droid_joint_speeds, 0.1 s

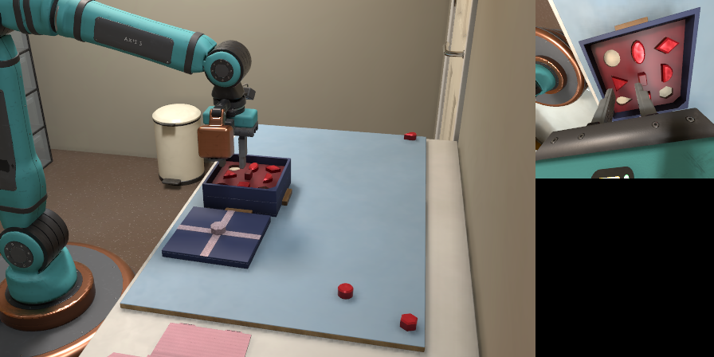R joints -8 -4 108 0 75 90, 608 80 98, 0 0 -100, 99 14 0, 36. Base. Camera 1129 -1039 695, -32 83 -46, 93 36 -1

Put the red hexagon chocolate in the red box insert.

[0.26, 0.31, -0.33, 0.00, 0.02, -0.21, 0.68, 0.000, 0.000, 0.00]
